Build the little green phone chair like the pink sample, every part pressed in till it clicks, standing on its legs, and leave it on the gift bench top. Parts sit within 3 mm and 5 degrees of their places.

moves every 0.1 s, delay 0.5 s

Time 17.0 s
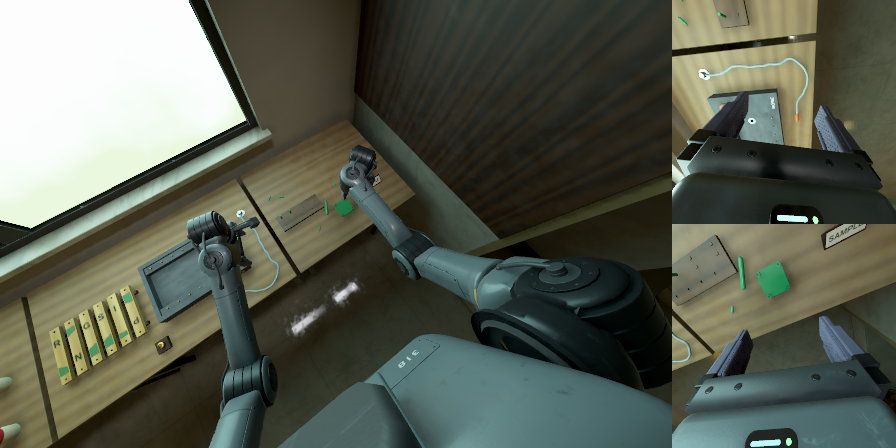C570 R520700356499600501593501536094e551642279 L424681293501600501532501405094e453643209

hold
B500500503
B501501509
B502502519
B502502529
B503503538
B504504546
B504505554
B505505560
B505505566
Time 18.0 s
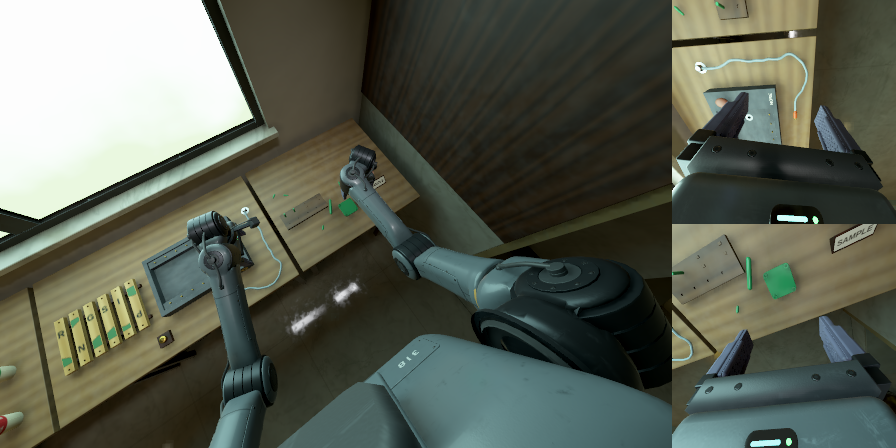C570 R521699356499600501593501537094e555641280 L426680292501600501534501406094e457642209

B506506571
B506507575
B506507578
B506507580
B506507580
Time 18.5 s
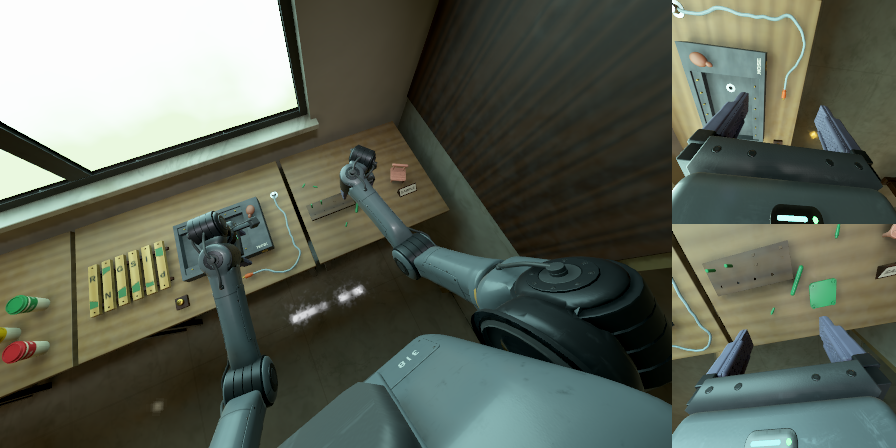C570 R514701355499600500592501539094e550643279 L420682289501600501535501406094e453644208

B506507578
B506506576
B506506574
B506506570
B505506564
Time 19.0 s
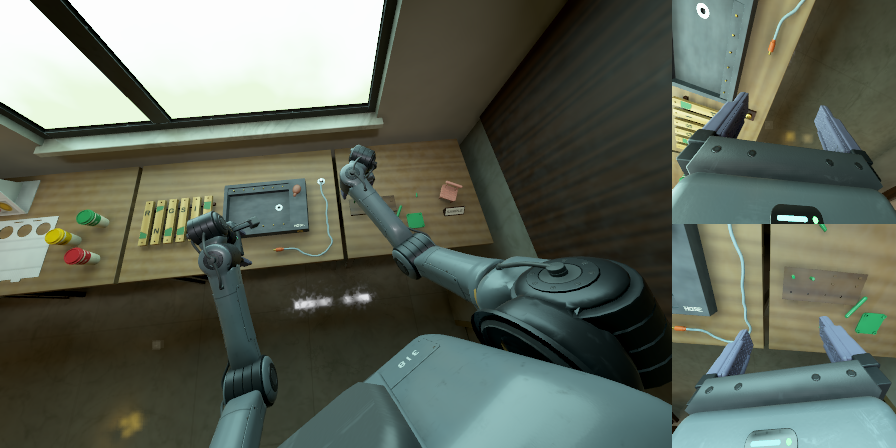C571 R516701354499600500592500540094e553643278 L423682287501600501536501407094e456644207

B504505558
B504504551
B504503544
B503503535
B502502526
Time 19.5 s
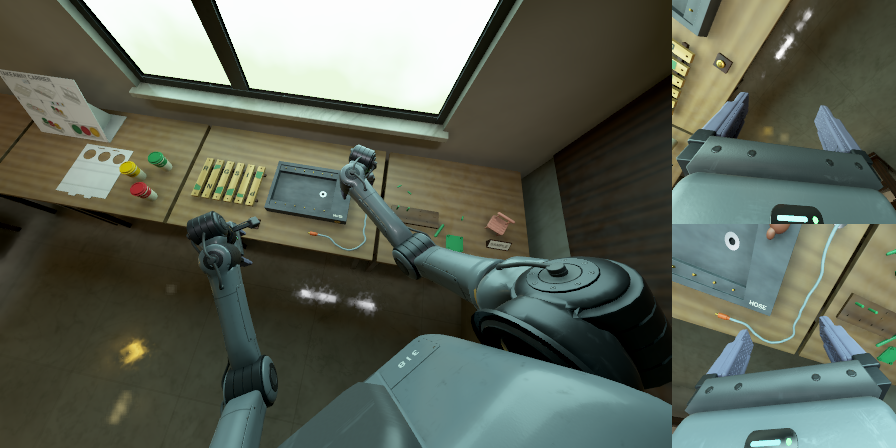C570 R513701359499600500592501539094e549642282 L419681293501600501535501406094e452643211

B501501516
hold
hold
hold
hold
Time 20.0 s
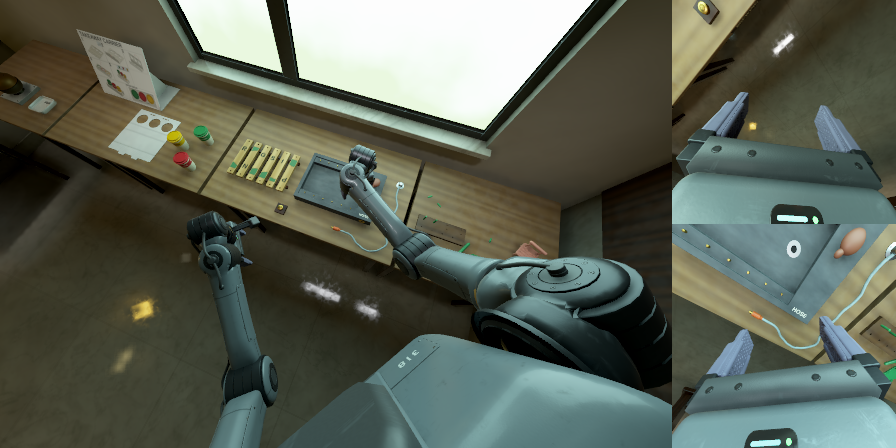C569 R512700357499600500593500537094e545642280 L417680293501600501533501406094e448642210

hold
R500501500 L500501500
R500506500e500506500 L500506500e500506500
R500513500e501514500 L500514500e500514500
R500520500e500520500 L500520499e500520500
R501525500e497521499 L500525500e501521499
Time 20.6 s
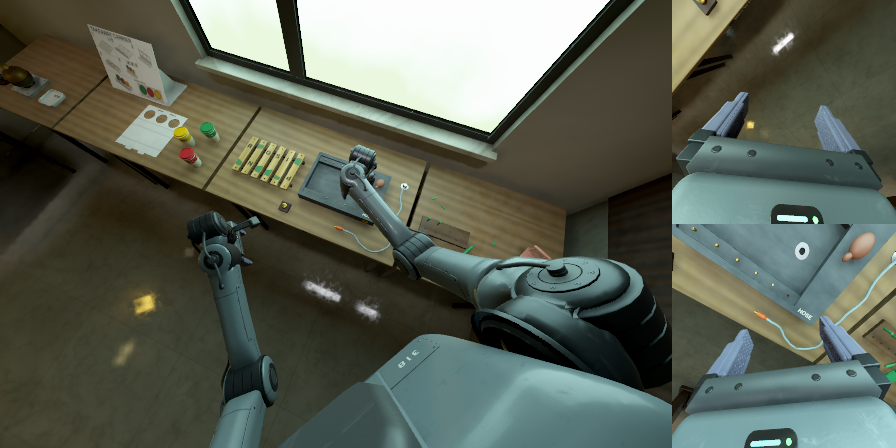C571 R519704354499600501593501536094e551646277 L424685291501600501532501405094e453647207

R500526500e496520498 L500526500e501521499
R500522500e498520499 L500522500e500520500
R500519500e500520500 L500519500e500520500
R500518501e501520501 L500518501e500520500
R500520500e500520500 L500520500e500520500
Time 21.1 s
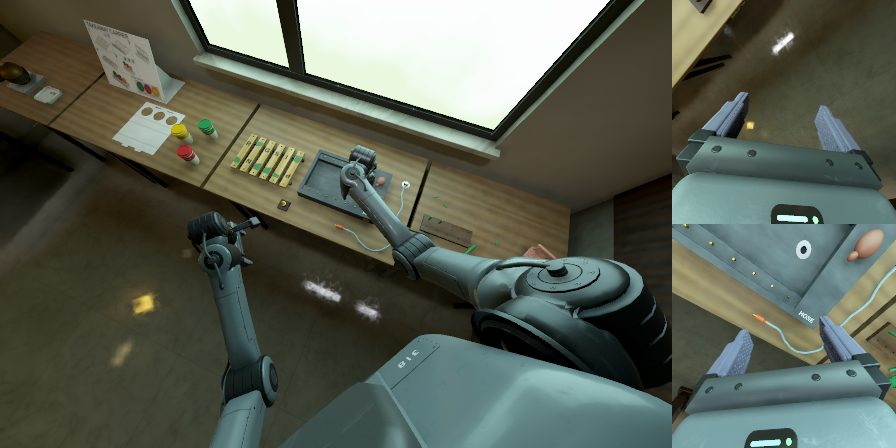C570 R520701356499600500594501535094e550642278 L423682294501600501531501405094e452642209

R500520500e500520500 L500520500e500520500
R500520500e500520500 L500520500e500520500
R500519500e501520500 L500519500e500520500
R500516500e503520501 L500516500e499520500
R500511500e505518503 L500511500e499517501
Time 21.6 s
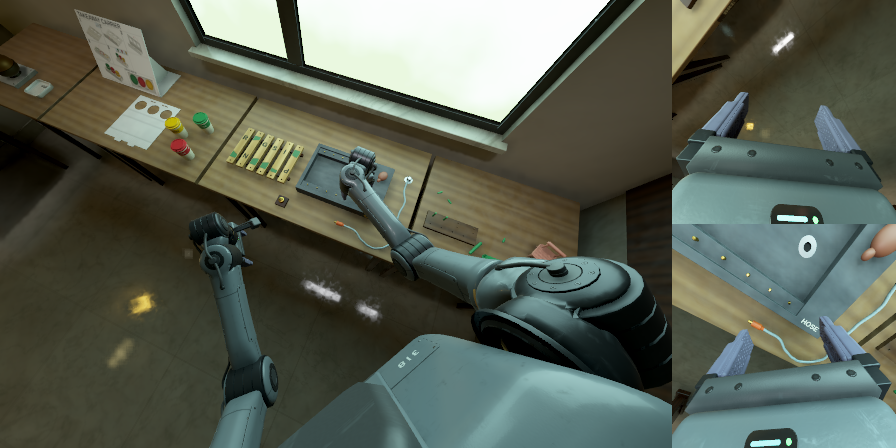C570 R521702358499600501593501536094e551642281 L426683295501600501532501405094e456642211

hold
hold
hold
hold
hold
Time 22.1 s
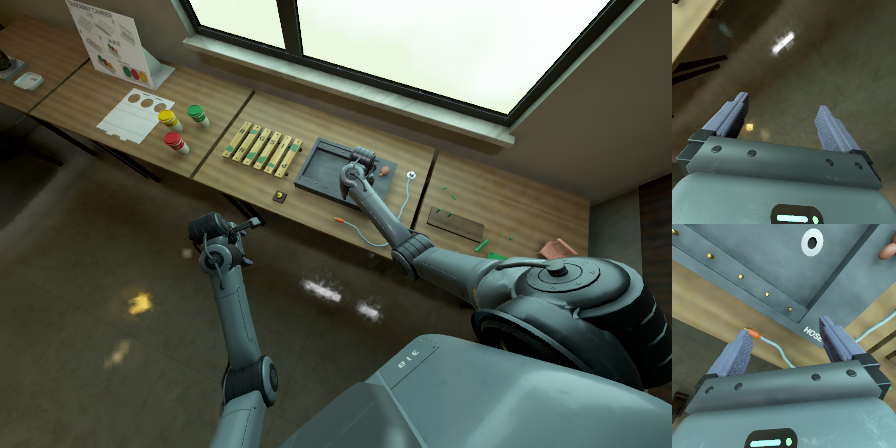C571 R520705358499600500593501536094e551645281 L425685295501600501532501405094e454645211

R505501501500498499460
R512501502501495497460
R523502504501491495460
R532503506501487493460
R541504508501484491460
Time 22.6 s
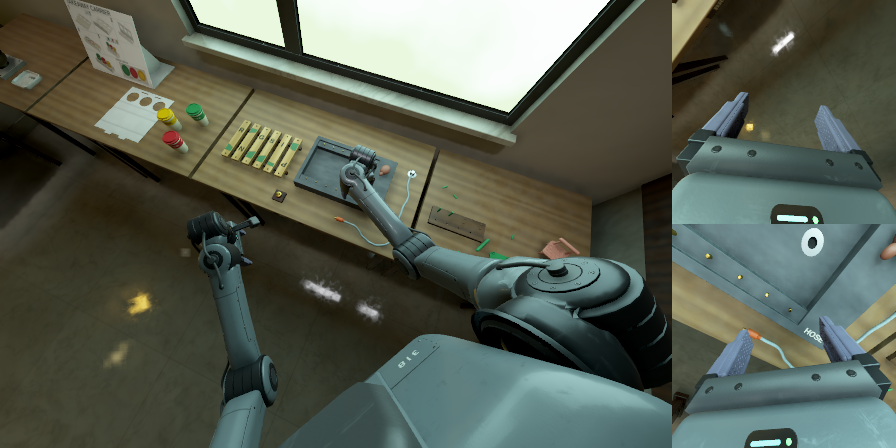C570 R522704356499600500593501537094e553646280 L426685293501600501533501406094e457647209

R548505508501481490462
R551505509500480489500
R551505509499480489500
R551504510498480488500
R551505509498480488500
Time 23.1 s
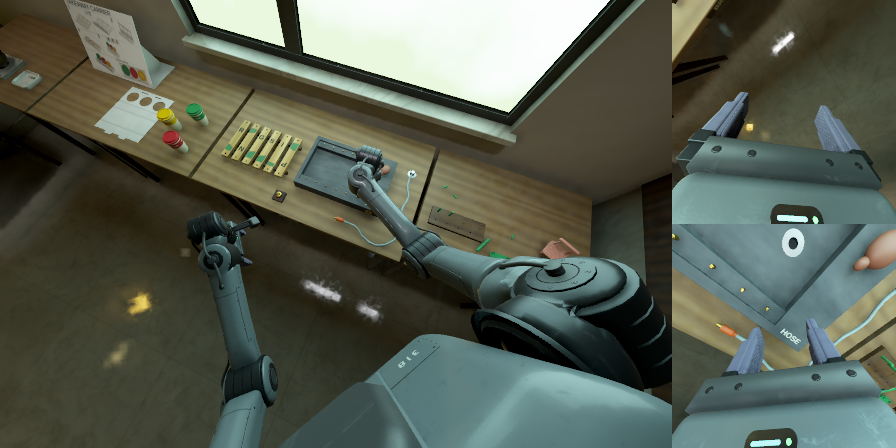C570 R536705359510599503583490554054e563647281 L426685293501600501533501406094e457647209

R551506509497481488500
R550507509497481488500
R550508509496481487500
R550510509495482487500
R550511509494483487500
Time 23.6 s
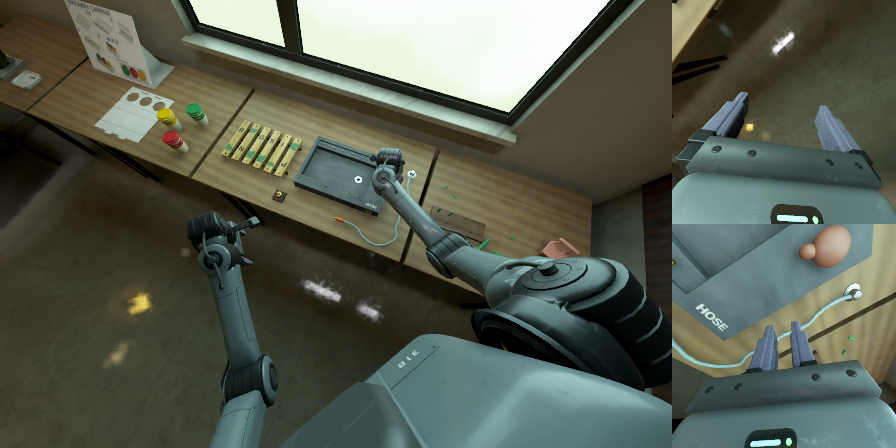C570 R561708364527596508556477579022e576647281 L426685293501600501533501406094e457647209

R550511509493483487500e521493502
R550512509493483487500
R550511509493483487500
R547511509492484487500
R545512508492486488500
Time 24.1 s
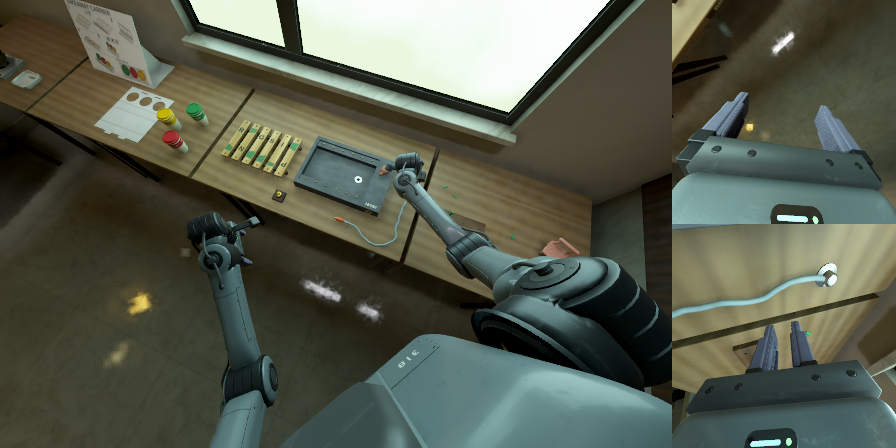C570 R589712369546588513519476595022e588645280 L426685293501600501533501406094e457647209

R538511507493489490500
R528509505494491492500
R517506503496494495500
R509504502499497497500
R503502501500499499500
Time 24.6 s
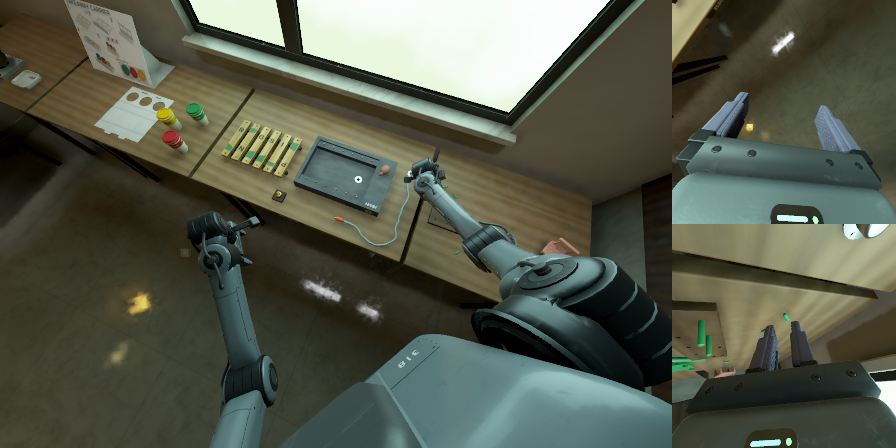C570 R616719374562576518483490598022e598641284 L426685293501600501533501406094e457647209

hold
hold
R500504501
R500508502
R499511504
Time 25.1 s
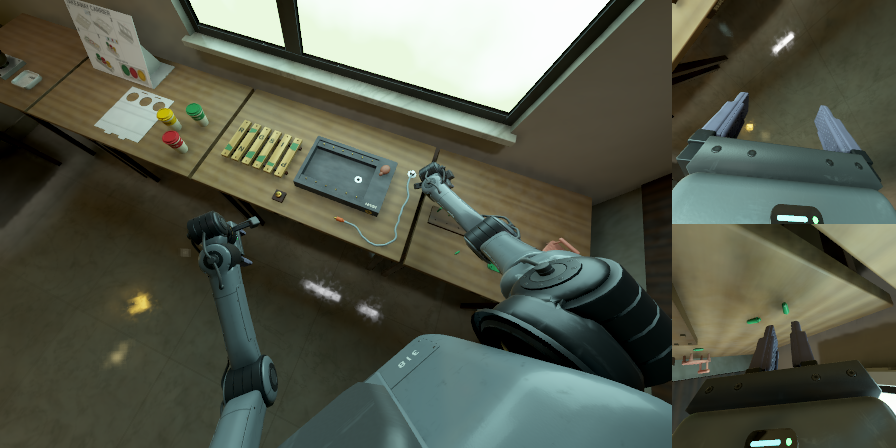C570 R627722376568571521471500596022e599638288 L426685293501600501533501406094e457647209

R500514504
R500512503
R500509501
R500506500
R500503500
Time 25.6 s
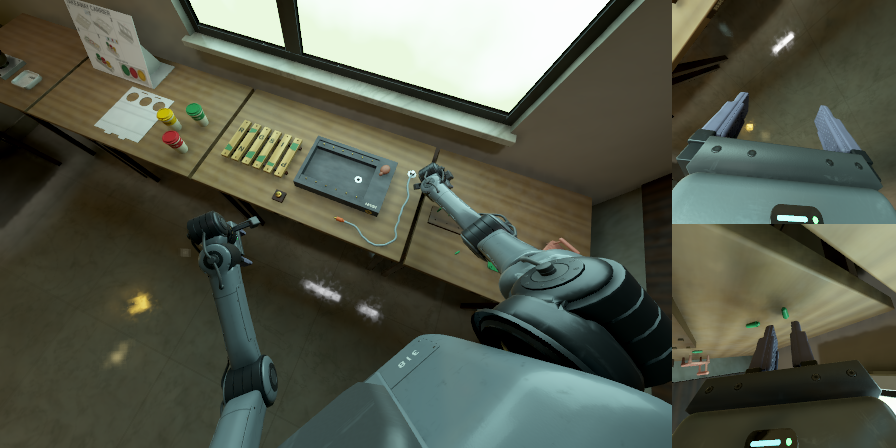C570 R627725377568571520471500596022e597638290 L426685293501600501533501406094e457647209

hold
hold
R500502500500500500479
R500501500
hold
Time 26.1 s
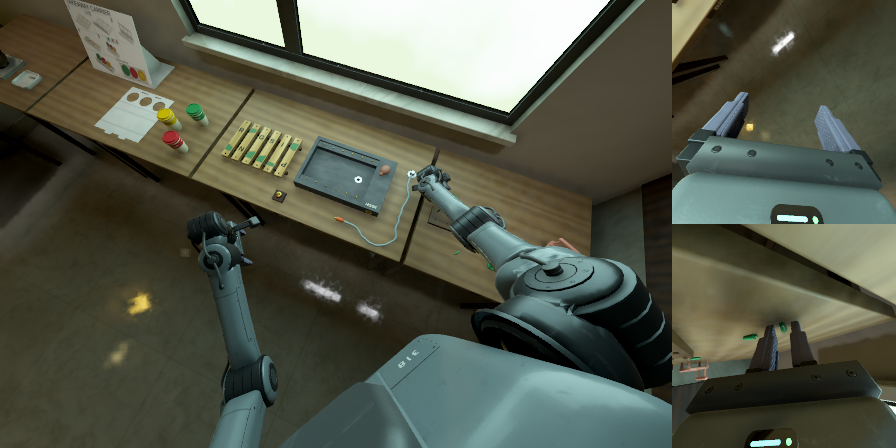C570 R627729378568571520471500596021e590637295 L426685293501600501533501406094e457647209

hold
R500501499
hold
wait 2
R500497499
R500492498499499500500
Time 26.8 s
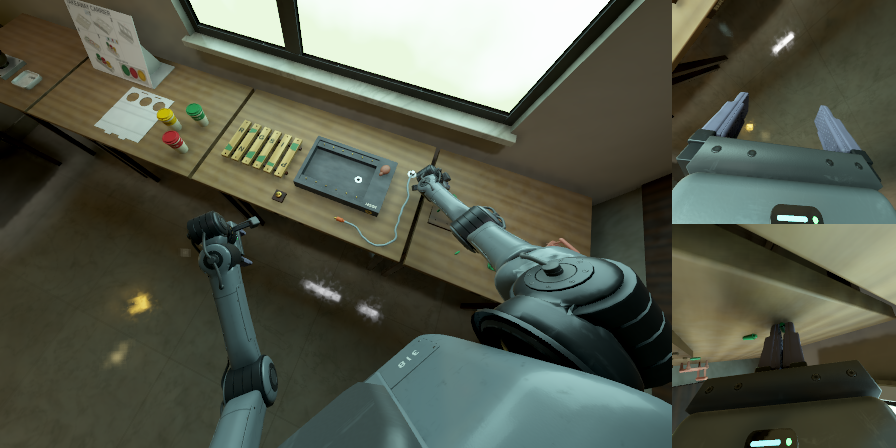C570 R627729378568570521471500596007e590637295 L426685293501600501533501406094e457647209

R503486495496496499500
R505484491493492498500
R507484484488487496500
R509486478483482494500e540493475
R512490474480477493500
R513493471477474493500
R513495470476474492500
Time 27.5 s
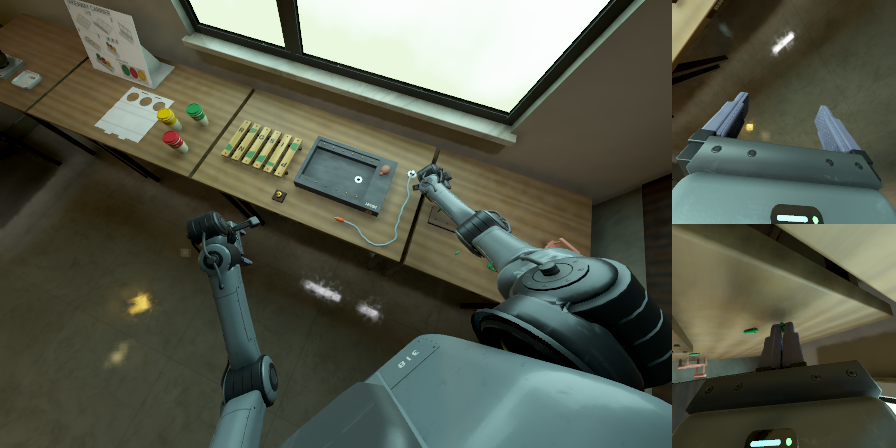C570 R628726377568571520469503595006e595638291 L426685293501600501533501406094e457647209

R513495470477474491500
R512495471477474491500
R513495470476474491500
R513495470476474491500
R513495470477474491500
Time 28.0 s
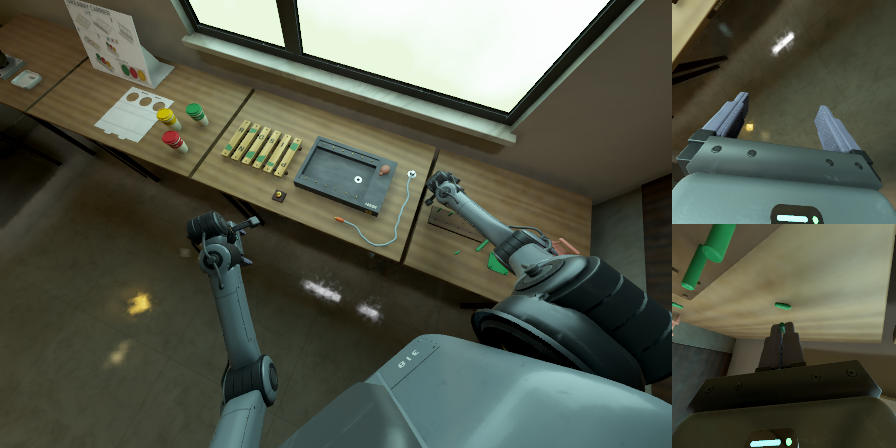C570 R633719365567570523439535571006e616634278 L426685293501600501533500406094e457647209

R513496470477474491500
R513498470476475490500
R512500470476475490500e516472508
R512502470477475490500e513471513
R513503471477475490500
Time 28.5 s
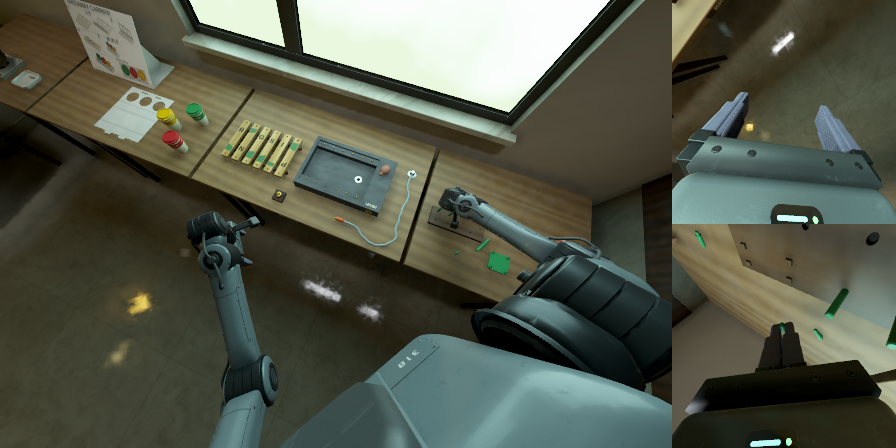C570 R640716348567569526427567512006e632623268 L426685293501600501533501406094e457647209

R513504470477475490500
R512504470477474489500
R513504470477474489500
R512505471477475489500
R512505471477476488500
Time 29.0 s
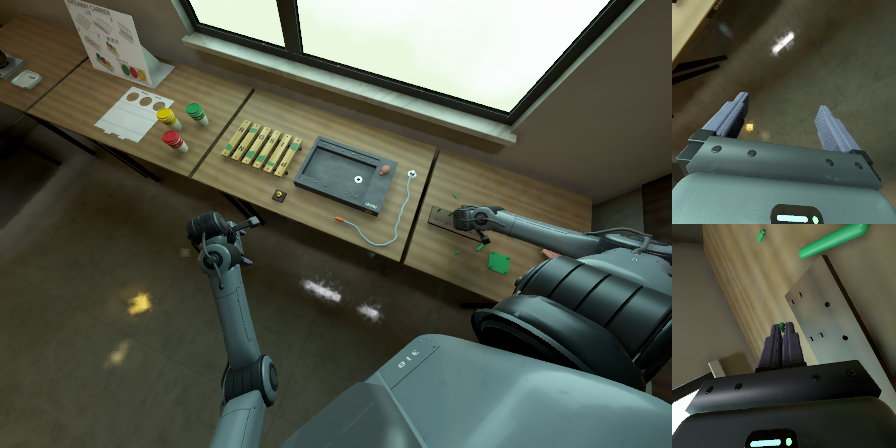C570 R647715332567568529451570448006e642608270 L426685293501600501533501406094e457647209

R512504471478476488500
R512504472479476489500
R510505476482480491500
R507506482486485493500
R504505489491491495500
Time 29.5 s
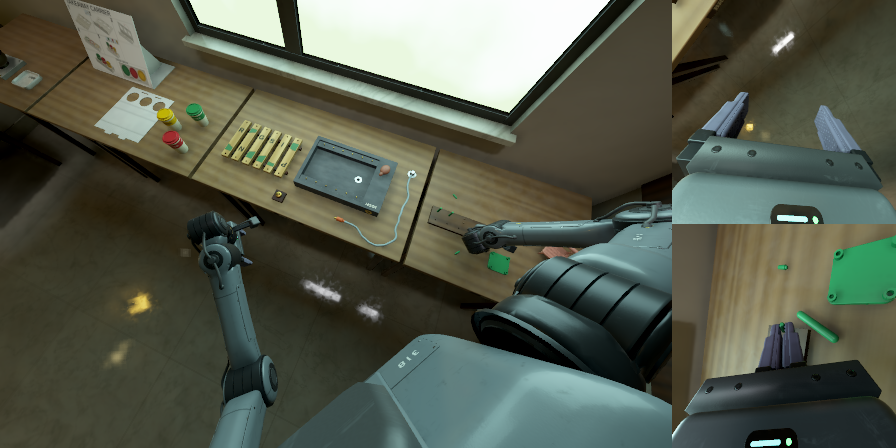C570 R654718315566568532500542409006e643596280 L426685293501600501533501406094e457647209

R502503494495495498500
hold
hold
hold
R501504500501500500500
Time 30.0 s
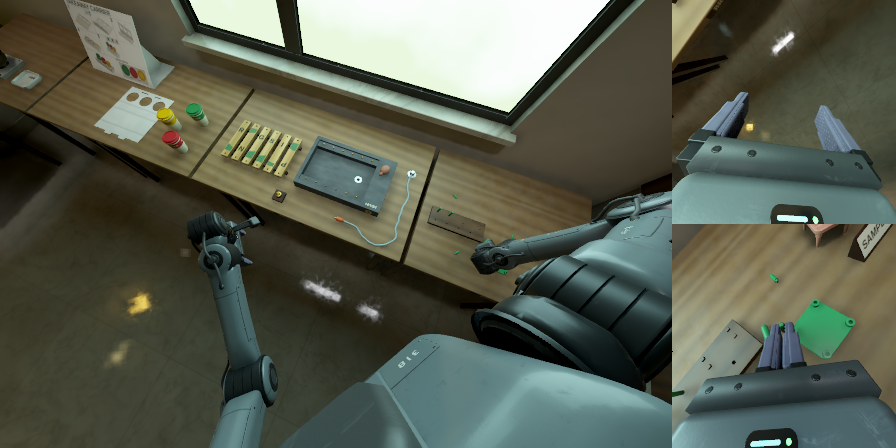C570 R660721301566567534544503410006e642596284 L426685293501600501533501406094e457647209

R502507500502500500500
R502509500
R502509501501500501500
R501507501
R501504500501500500500
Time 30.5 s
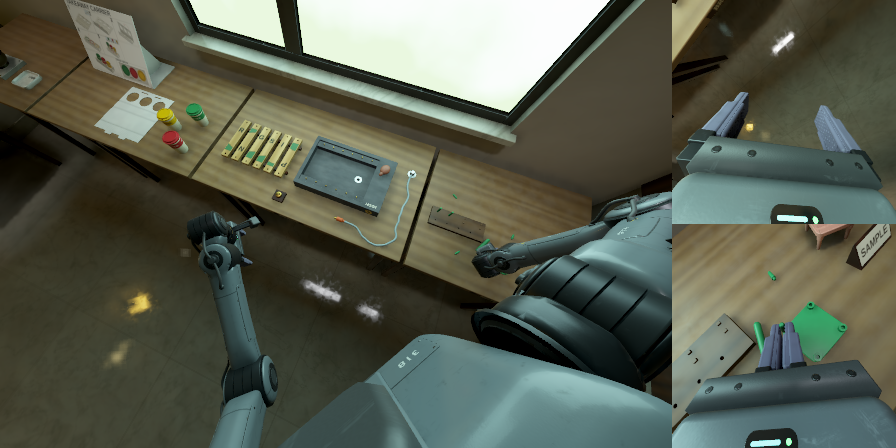C570 R660721300566567534546500411006e642596284 L426685293501600501533501406094e457647209

R500503499
R500503499
hold
hold
R500502499
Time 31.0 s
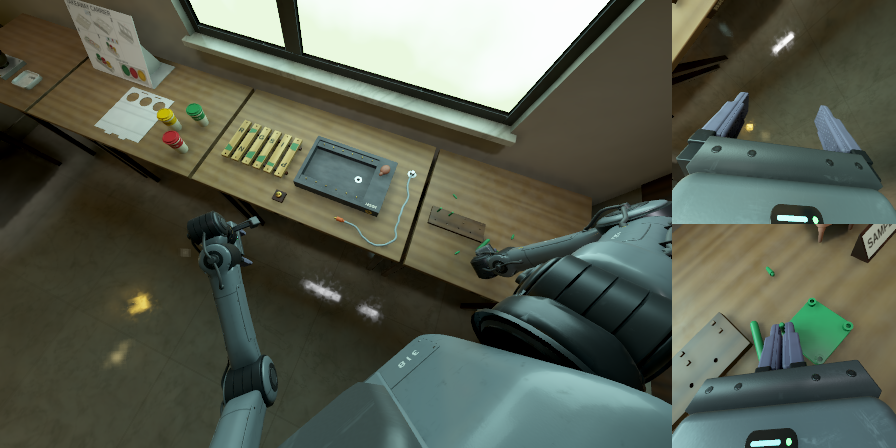C570 R661725300565567536546502411006e641600282 L426685293501600501533501406094e457647209

R500500499
R500497499
R500494499
R500494501
R500496501
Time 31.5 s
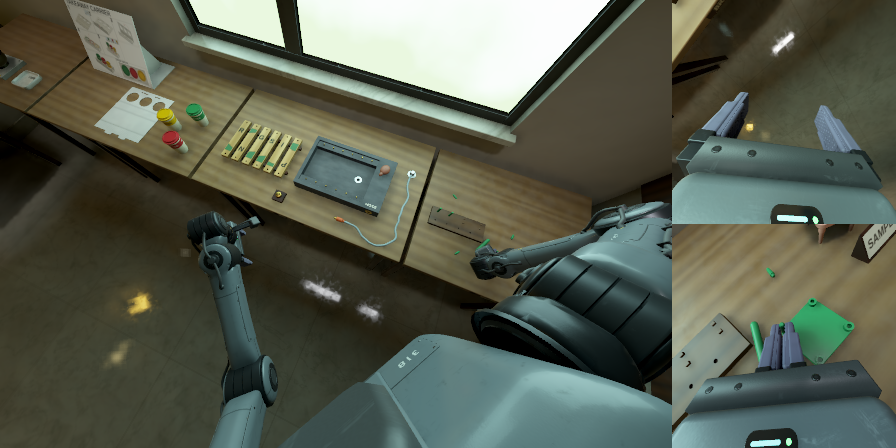C571 R659724301566566536545503411006e639599282 L425684295501600501532501405094e454645211

hold
R500499499
hold
hold
hold
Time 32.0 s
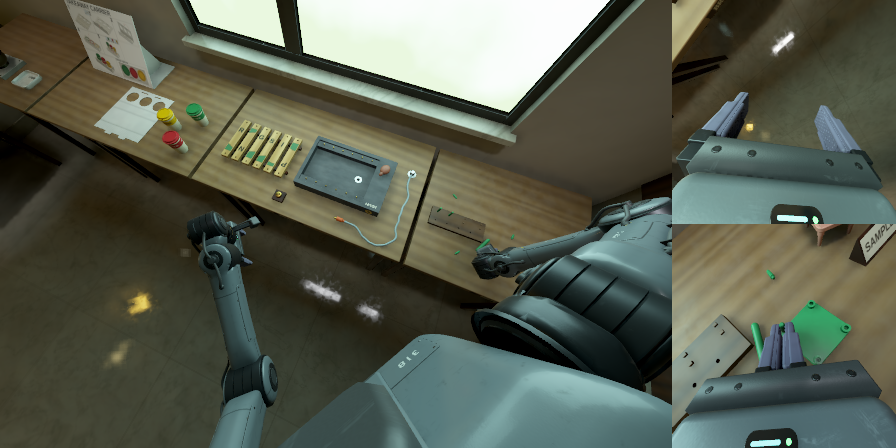C570 R661724300565566536546503411006e642598282 L426685293501600501533501406094e457647209

R500502501500500499500
R501504501
R500505500501500499500
R500505500501500499500
R500505500
R501504501
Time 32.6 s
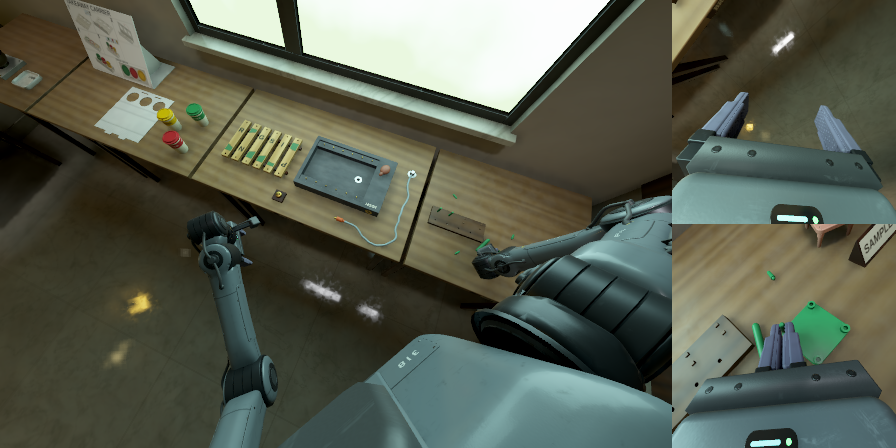C570 R661723300566566536546503411006e642598283 L426685293501600501533501406094e457647209

hold
R500502500
hold
hold
hold
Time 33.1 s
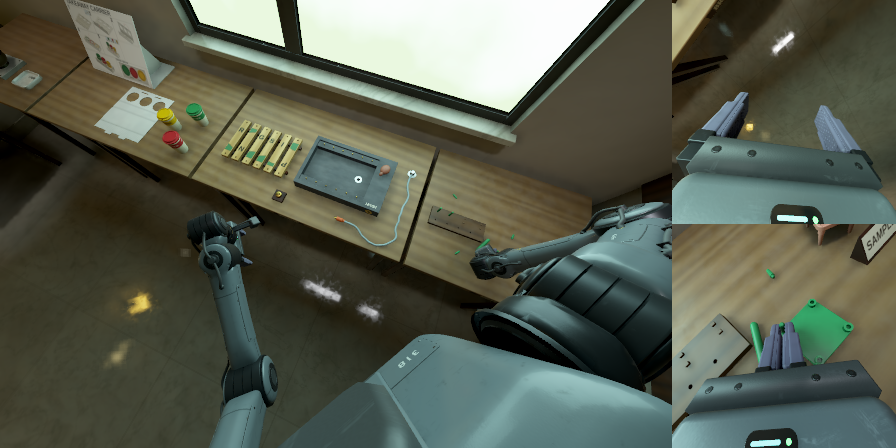C570 R661726300567565537546503411006e641601281 L426685293501600501533501406094e457647209

R499501499
R499503498499500500500
R498505496499500501500
R497507494498501502500
R497509493
R497509492498500503500
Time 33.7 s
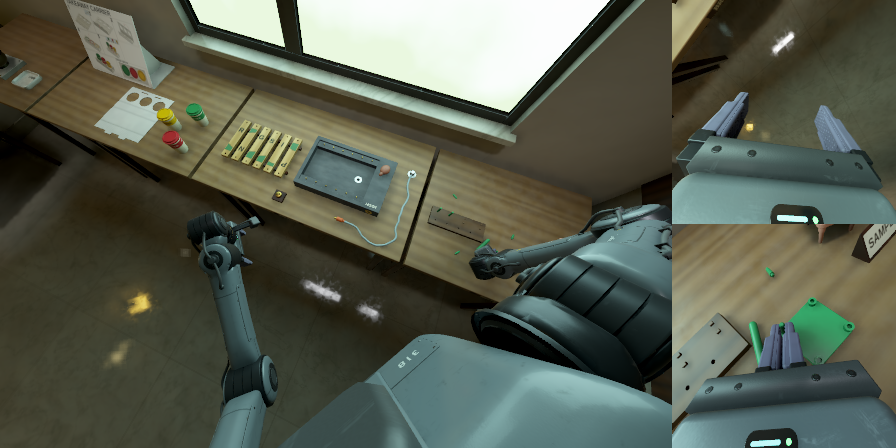C570 R661726300567565537546503411006e641602281 L426685293501600501533501406094e457647209

hold
hold
R498505496499500501512
R499501500500500500500
R500500500500500500500
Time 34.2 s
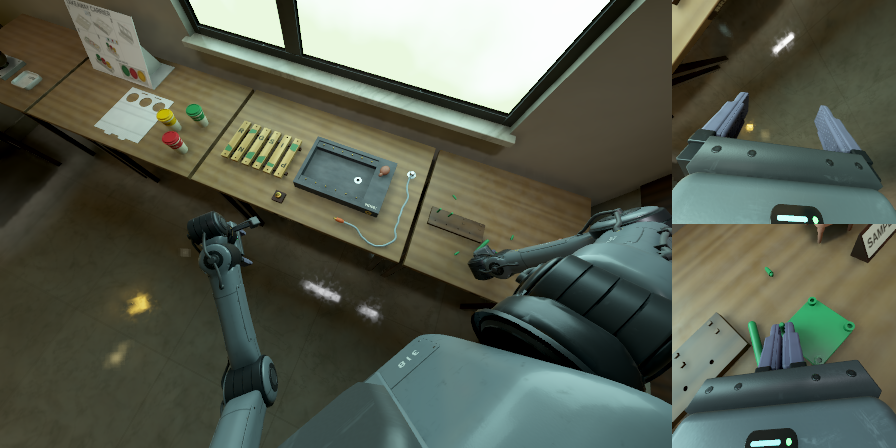C571 R660726300568565535545502411006e639601280 L425684296501600501532501405094e454645211

R501500501500500500500
hold
hold
hold
hold
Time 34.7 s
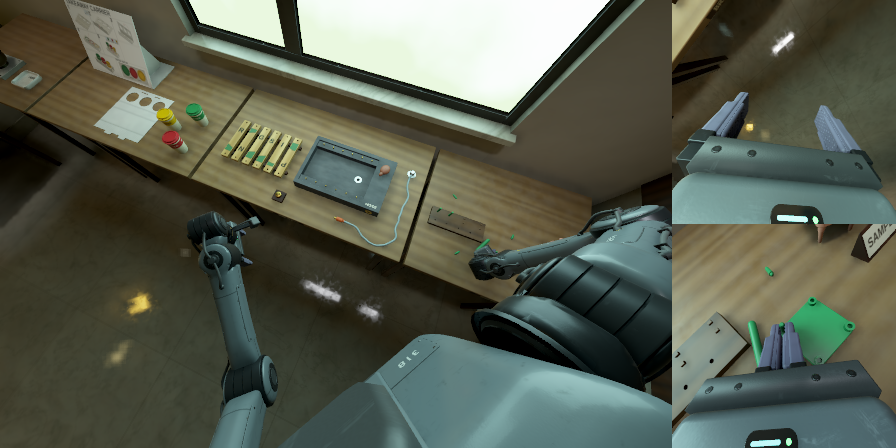C570 R661727300567565537546502411013e641602280 L426685293501600501533500406094e457647209

R500496500
R501491501499499501504
R507487505498497502500
R513487509497494503500
R520490513495491504500
R525494516493488506500
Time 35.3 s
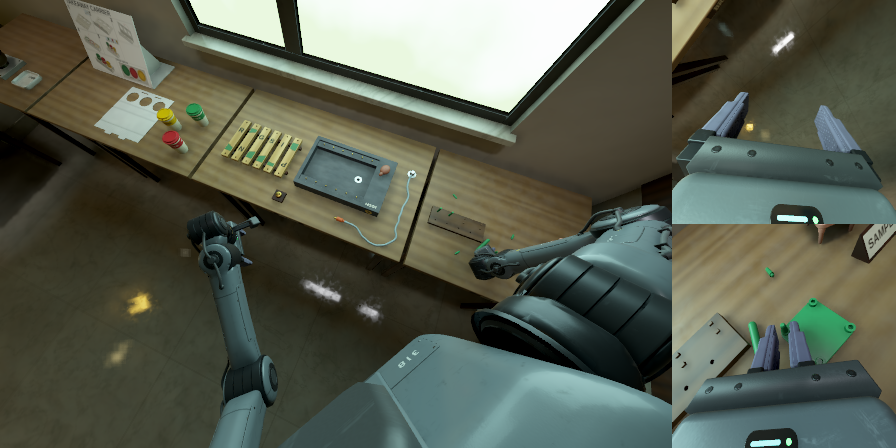C570 R661726300567565537546502411018e641602281 L426685293501600501533501406094e457647209

R528498519493487507500
R529500520493486507500
R528502519493485507500
R528503518494486507500
R524505516495488506500
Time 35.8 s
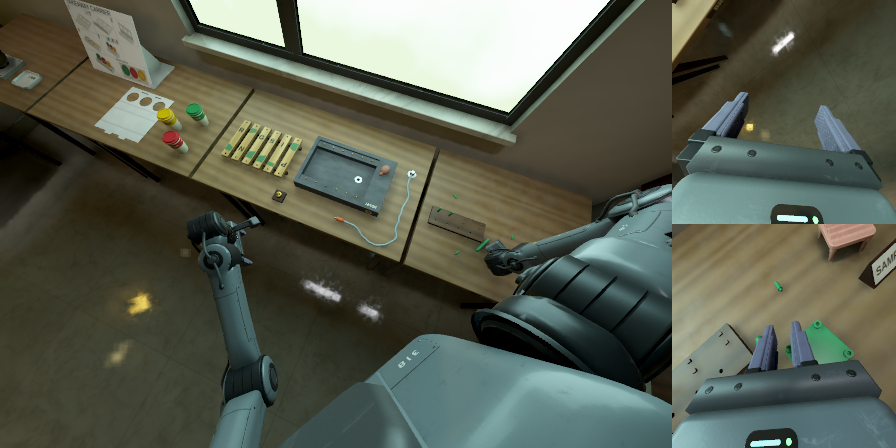C570 R668721305559571539556500417022e642593286 L426685293501600501533501406094e457647209

R519506512496490505500
R511506508498493503500
R506504504499496501500
R502503501
hold
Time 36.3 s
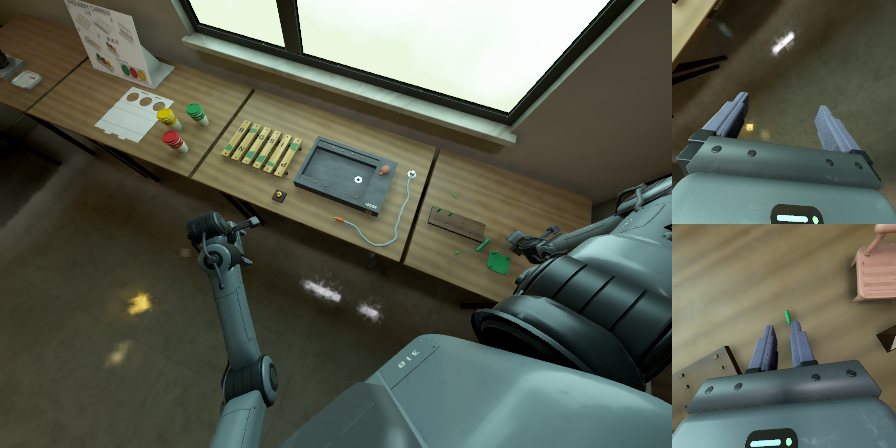C570 R684721315538582543576499435022e642589288 L426685293501600501533501406094e457647209

hold
hold
R502504503
R504509505500501501500
R503513504
